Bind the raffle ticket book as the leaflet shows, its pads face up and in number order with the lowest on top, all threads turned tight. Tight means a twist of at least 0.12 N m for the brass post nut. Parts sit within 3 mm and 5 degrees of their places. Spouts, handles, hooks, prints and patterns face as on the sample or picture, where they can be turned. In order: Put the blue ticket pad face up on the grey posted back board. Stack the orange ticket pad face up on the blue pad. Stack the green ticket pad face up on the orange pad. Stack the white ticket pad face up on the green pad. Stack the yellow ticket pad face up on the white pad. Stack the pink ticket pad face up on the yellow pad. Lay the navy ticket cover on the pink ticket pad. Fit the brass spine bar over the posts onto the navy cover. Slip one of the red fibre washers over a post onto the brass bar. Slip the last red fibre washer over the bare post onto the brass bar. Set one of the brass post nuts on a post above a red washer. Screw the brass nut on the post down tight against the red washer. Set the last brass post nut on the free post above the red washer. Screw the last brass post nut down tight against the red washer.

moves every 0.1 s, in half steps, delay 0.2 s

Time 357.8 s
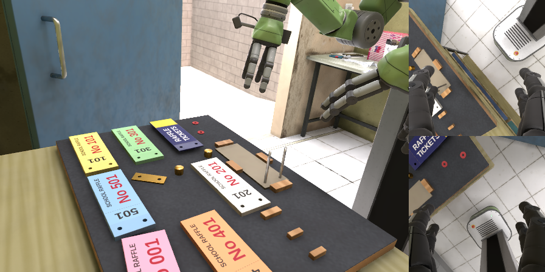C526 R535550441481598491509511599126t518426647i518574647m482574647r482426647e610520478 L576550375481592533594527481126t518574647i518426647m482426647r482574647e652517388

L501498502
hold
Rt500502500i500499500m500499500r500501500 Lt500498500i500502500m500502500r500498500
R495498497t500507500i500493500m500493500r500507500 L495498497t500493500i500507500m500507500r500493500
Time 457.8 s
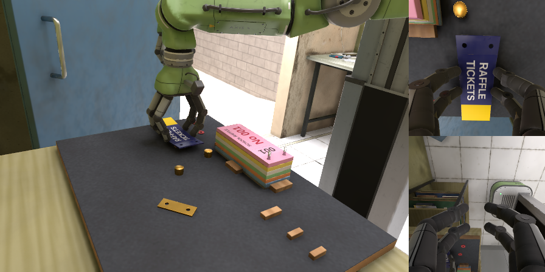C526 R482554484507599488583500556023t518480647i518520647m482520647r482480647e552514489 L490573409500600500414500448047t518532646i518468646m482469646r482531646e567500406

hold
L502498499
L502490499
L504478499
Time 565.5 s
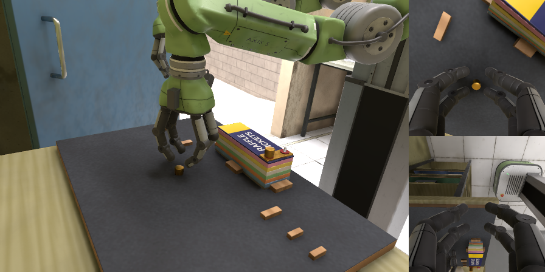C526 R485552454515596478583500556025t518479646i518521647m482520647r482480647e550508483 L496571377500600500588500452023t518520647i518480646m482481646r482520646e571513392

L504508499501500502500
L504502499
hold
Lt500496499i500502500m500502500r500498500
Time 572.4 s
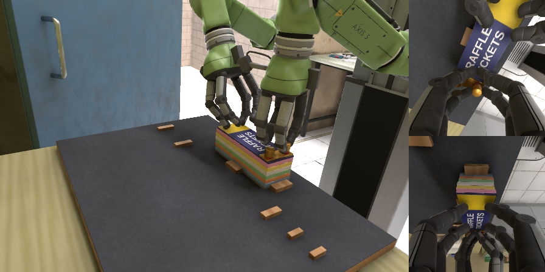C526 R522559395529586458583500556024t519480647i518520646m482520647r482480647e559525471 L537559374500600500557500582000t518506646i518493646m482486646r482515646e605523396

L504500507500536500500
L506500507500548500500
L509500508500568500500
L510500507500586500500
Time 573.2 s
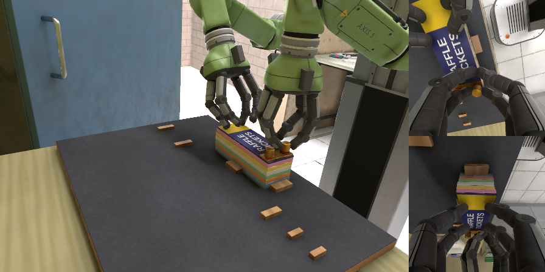C526 R522559395529586458583500556024t519480647i518520646m482520647r482480647e559525471 L540559376500600500599501513000t518506646i518493646m482486647r482514646e609521398

L513500496499592498500
Ri500501501 L512500492499592498500
L512502490500594500500
Rt500499500 L509500489500594500500
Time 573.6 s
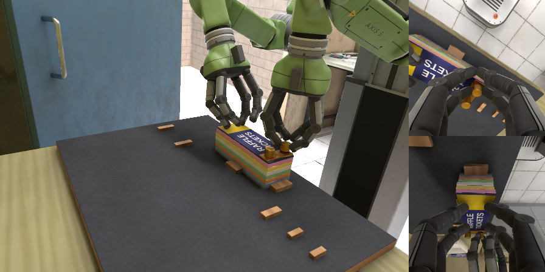C526 R522559395529586458583500556022t519481647i518519647m482520647r482480647e559525471 L543559375500600500584500446000t518506646i518493646m482486647r482515646e613518398

L509500487500594500500
Ri500502501 L506500486500594500500
Rt499499500 L502500485500594500500t500498499
L500500485500592500500
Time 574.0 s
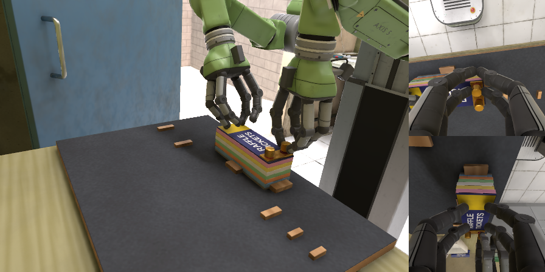C526 R522559395529586458583500556023t519480646i518519647m482520647r482480647e559525471 L545559373500600500529500404000t518506646i518493646m482486647r482514646e615514399

L498500486498592501500
L496500487498594501500
Rt501500500 L492500488500594500500
L490500488500594500500
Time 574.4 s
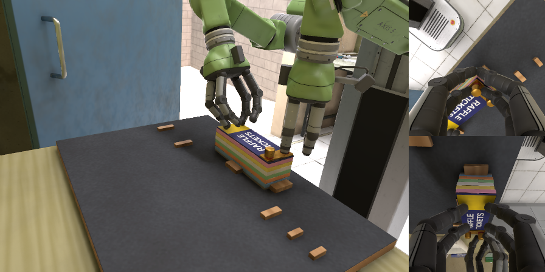C526 R522559395529586458583500556024t518480646i518520646m482520647r482480647e559525471 L545559369500600500461500408000t518506646i518493646m482485647r482514646e615511398

Ri500503502 L489500491498594501500e490494495
L488500493498590501500e488502495
L490500495500576500500t500501500i500500499m500504499r500497499e490502495
L493500498500556500500t500508500i500493500m500500499r500501500
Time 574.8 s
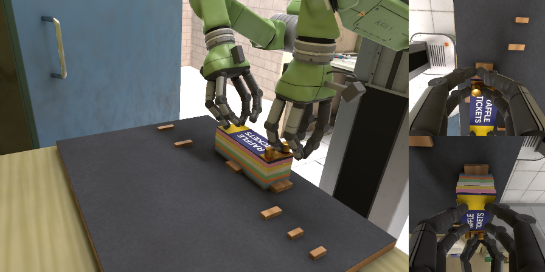C526 R522559395529586458583500556023t518480646i518520646m482520647r482480647e559525471 L542559367500600500411500454000t518506646i518493646m482485647r482514646e613508397

L496500499500530500500t500512501i500489501m500498500r500503501
L498500501500510500500i500490501m500497500r500503500
Rt500500501 Lr500503500
Li500498500
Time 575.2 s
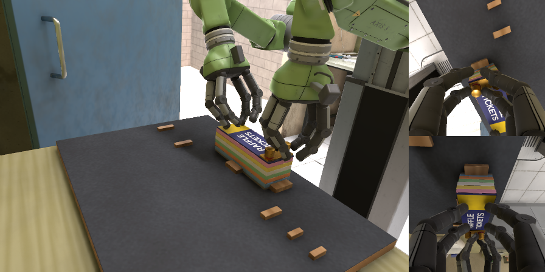C526 R522559395529586458583500556024t519480646i518520646m482520647r482480647e559525471 L541559367501600500401501488012t518514646i518486646m482484647r482515647e611508396

Lr500501500
hold
Rt500499500 L502498499500498500500t500499500
L502498501500494500500
L502500501500486500500
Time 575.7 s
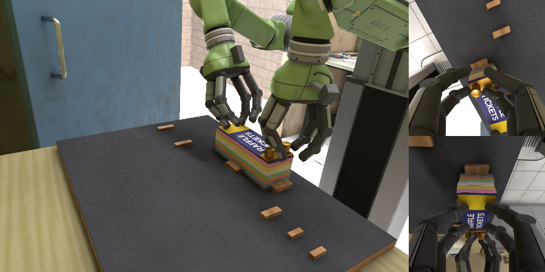C526 R522559395529586458583500556023t518481647i518520647m482520647r482480647e559525471 L541559367500600500401501487020t518518647i518482647m482482647r482518646e611508396

Rt500499500 L507500502500468500500
L509500504500444500500
L512500507500416500500
L515500510500396500500
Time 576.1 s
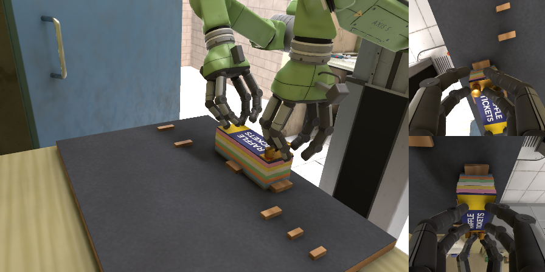C526 R522559395529586458583500556023t518480647i518520647m482520647r482480647e559525471 L542559367500600500405500470019t518517647i518482647m482482647r482517646e611509396

Ri500503502 L514500513500388500500r500502501
L509500516500384500500
L505500517500384500500
L501500518500384500500
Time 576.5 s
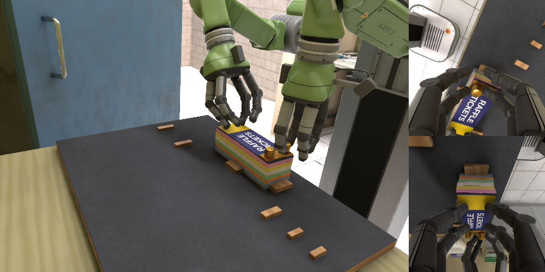C526 R522559395529586458583500556023t518480647i518520646m482520647r482480647e559525471 L545559369499600500453500412019t518517647i518482647m482482647r482517647e614513397

L499500519502384499500
Ri500504502 L495500518502384499500
L490500517502384499500e492506500
L487500514500386500500e490498501
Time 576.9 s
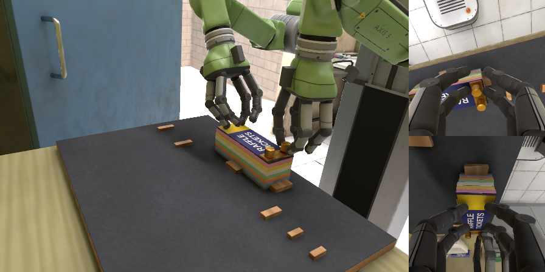C526 R522559395529586458583500556023t518480647i518520646m482520647r482480647e559525471 L545559373499600500537500407019t518517647i518482647m482482647r482518647e614518398

L486500510500386500500e489496499
L485500506500384500500t500497500i500503500m500503500r500497500e485500498
L482498503500384500500t500495500i500505500m500506500r500494500e484498496
L484500501500384500500t500495500i500505500e484498494
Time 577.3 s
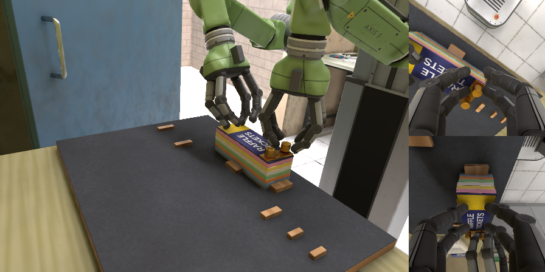C526 R522559395529586458583500556024t518480647i518520647m482520647r482480647e559525471 L542559376500600499594500467019t518517647i518482647m482482647r482518647e612519398

Re503502503 L482498497501384502500t500495500i500505500m500506500r500497500e482504495
L484498494501388502500t500495500i500505500m500501500r500500499
Ri500504502 L488500493501406502500t500495500i500505500m500501499
L493500492500430500500t500495500i500505500r500499499
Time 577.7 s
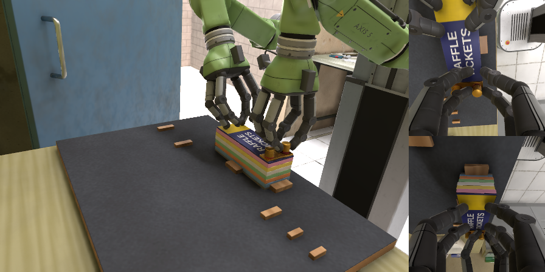C526 R522559395529586458583500556024t518480646i518520647m482520647r482480647e559525471 L538559375500600500587500550007t518511647i518487647m482487647r482515648e608519397

L498500494500462500500t500496500i500506500
Rt500499501 Lt500498499i500503499m500504499r500496499
L502500501500504500500t500496497i500507496m500510497r500491497
L503500503500514500500i500506496m500509497
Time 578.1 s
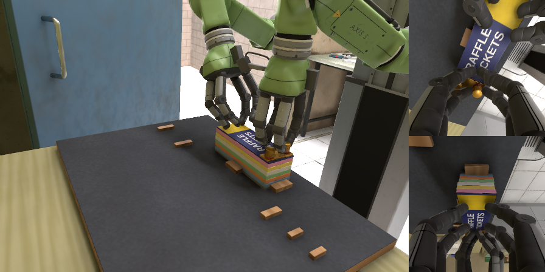C526 R522559395529586458583500556024t518480647i518520647m482520647r482480647e559525471 L536559374500600500558500582000t518506647i518492647m482486647r482516647e606522396

L504500505500534500500t500498499i500504498m500506498r500494498
L509500508500556500500t500498499i500503499
L513500509500584500500m500506498
L517500508500604500500
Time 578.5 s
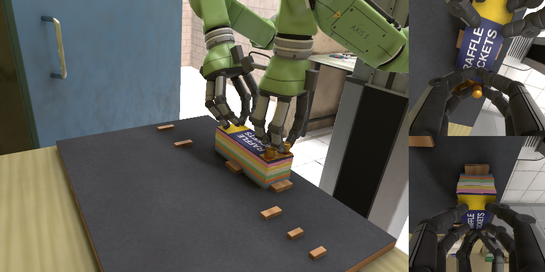C526 R522559395529586458583500556024t518480647i518520647m482520647r482480647e559525471 L537560375500600500571500570000t518506646i518493646m482487647r482515647e606521397

L518500505500614500500
Rt500499500e502506501 L519500501500616500500e523476506
L520500496500616500500
Rt500499500 L519500493500616500500
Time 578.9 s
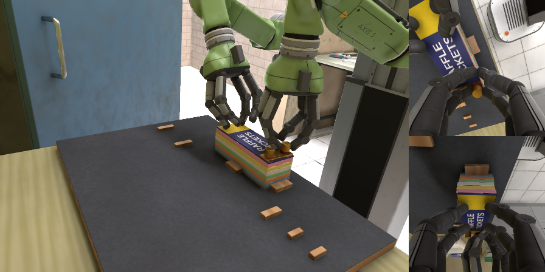C526 R522559395529586458583500556024t518480647i518520647m482520647r482480647e559525471 L540560376500600500600500500000t518506646i518493646m482487647r482515647e610519398

L516500489500614500500
L513500486500614500500
Rt500499500i500505502 L510500485498616501500r500495498
L507500481498616501500
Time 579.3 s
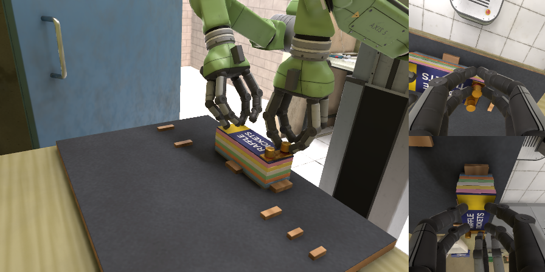C526 R522559395529586458583500556024t518480647i518519647m482520647r482480647e559525471 L544560374500600501566501425000t518506646i518493646m482487647r482515647e615514399

L503500480500616500500
L497500482500616500500e492488494
L493500483498616501500
Rt501500500i500506502 L491500484498616501500e488498493
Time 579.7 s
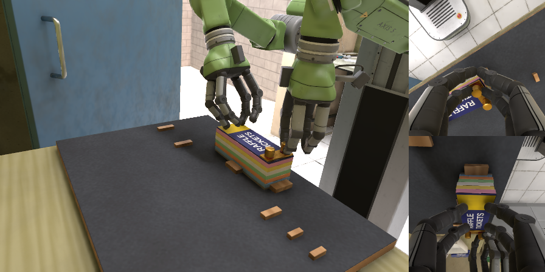C526 R522559395529586458583500556024t518479647i518519646m482520647r482480647e559525471 L545560371500600501485501401000t518506646i518493646m482486647r482514646e616510398

L488500487498616501500e485498492
L485500490500612500500e483496492
L486500494500594500500t500501500i500500499m500504498r500497499e486492494
L489500497498570501500t500507500i500494500m500500499r500501500e491498496
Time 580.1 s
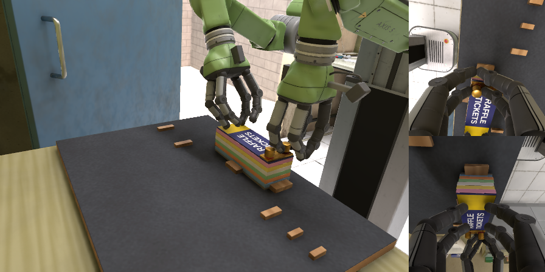C526 R522559395528586458583500556024t519480646i518520646m482520647r482480647e559525471 L543560367500600500415500447000t518506646i518493646m482486647r482514646e613509397

L494498500498538501500t500511500i500490500m500497499r500503500e495502497
Rt499500500 L498500501500514500500i500491501
Lt500506501m500498500
hold
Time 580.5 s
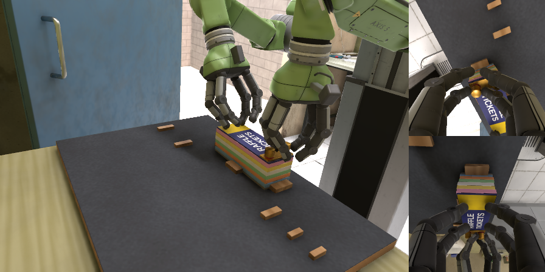C526 R522559395529586458583500556024t519480646i518520646m482520647r482480647e559525471 L541560367500600500401500488011t518514646i518487646m482484647r482516646e611508396

hold
L502498501500498500500
L502498501500496500500
L502498501500492500500
L502498501500486500500
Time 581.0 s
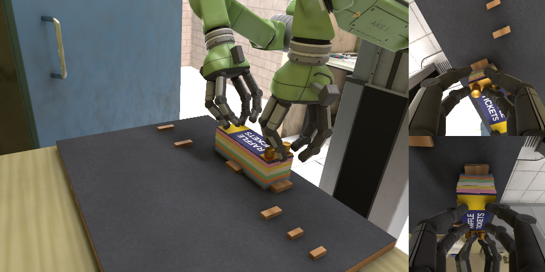C526 R522559395529586458583500556024t518480646i518520646m482520647r482480647e559525471 L541560367500600500401500487018t518518647i518483647m482482647r482517646e611508396

Ri500505503 L505500503500468500500
L509500504500446500500
L512500507500418500500
L515500508500396500500
